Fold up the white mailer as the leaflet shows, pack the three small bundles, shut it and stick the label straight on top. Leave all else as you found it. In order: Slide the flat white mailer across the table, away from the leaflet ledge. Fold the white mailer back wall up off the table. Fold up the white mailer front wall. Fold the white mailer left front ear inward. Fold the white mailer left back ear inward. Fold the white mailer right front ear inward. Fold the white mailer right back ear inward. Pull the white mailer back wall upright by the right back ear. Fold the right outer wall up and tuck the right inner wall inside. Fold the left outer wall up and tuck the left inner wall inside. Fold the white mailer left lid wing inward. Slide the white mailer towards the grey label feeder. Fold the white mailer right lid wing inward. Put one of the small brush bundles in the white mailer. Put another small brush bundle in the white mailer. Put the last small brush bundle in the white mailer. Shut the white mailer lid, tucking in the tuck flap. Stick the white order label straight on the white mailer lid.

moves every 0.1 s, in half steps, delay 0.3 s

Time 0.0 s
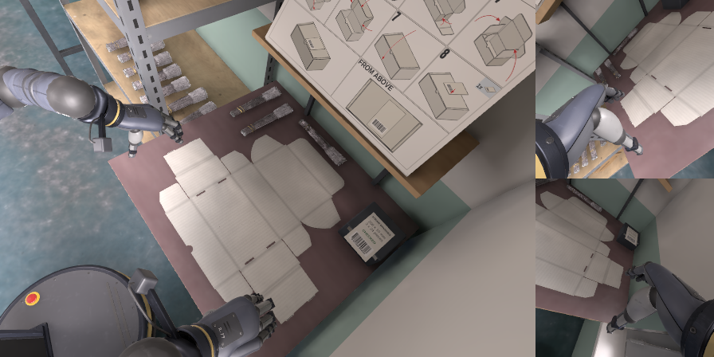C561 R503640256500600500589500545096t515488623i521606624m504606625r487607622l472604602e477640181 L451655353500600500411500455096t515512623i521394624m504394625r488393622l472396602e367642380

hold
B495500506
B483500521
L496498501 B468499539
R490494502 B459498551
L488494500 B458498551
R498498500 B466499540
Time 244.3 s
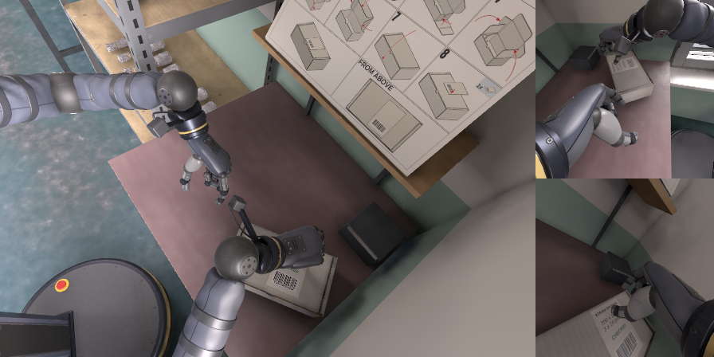C561 R541650292535593511589463526030t518514625i515574626m507544574r490540566l478539559e473642209 L483647319475588459407489534041t515492624i515414625m506456574r490460566l478461559e404634371

R472454478i500504500
R484472488
hold
hold
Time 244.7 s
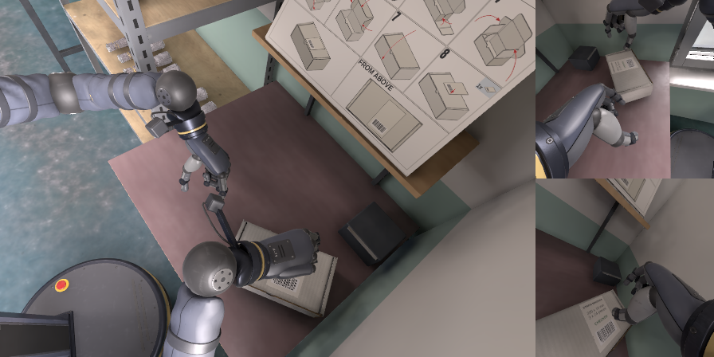C561 R532636285536593511589463526035t515512624i515581625m507544574r490540566l478539559e475640205 L483647318475588459407489534041t515492624i515414625m506456574r490460566l478461559e404634371

hold
R500500498
hold
hold
hold
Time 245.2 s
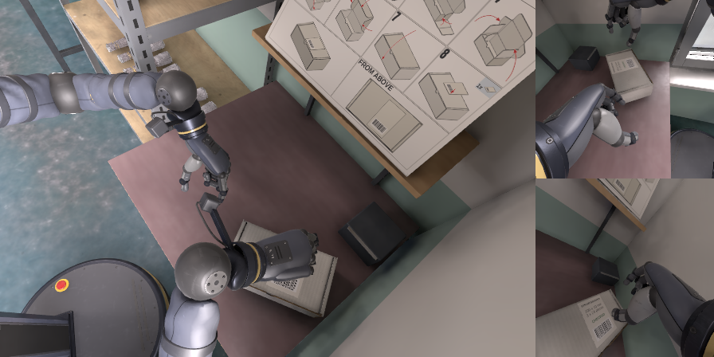C561 R531634285535593511589463526035t515512624i515581626m507544574r490540566l478539559e476639205 L483647318475588459407489534041t515492624i515414625m506456574r490460566l478461559e404634371

hold
hold
hold
hold
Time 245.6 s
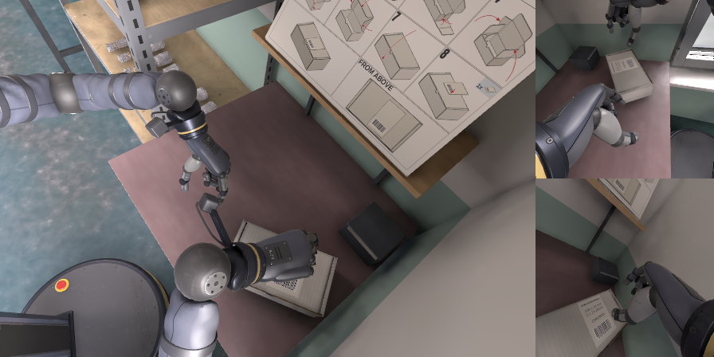C561 R531634285535593511589463526035t515512624i515581626m507544574r490540566l478539559e476639205 L483647318475588459407489534041t515492624i515414625m506456574r490460566l478461559e404634371

hold
hold
hold
hold
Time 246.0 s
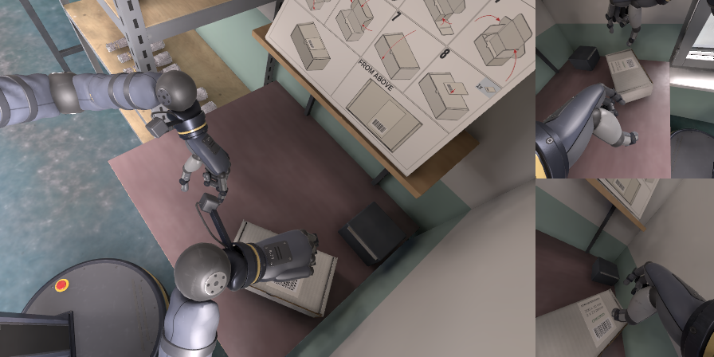C561 R531634285535593511589463526035t515512624i515581626m507544574r490540566l478539559e476639205 L483647318475588459407489534041t515492624i515414625m506456574r490460566l478461559e404634371

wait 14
R500500500
done
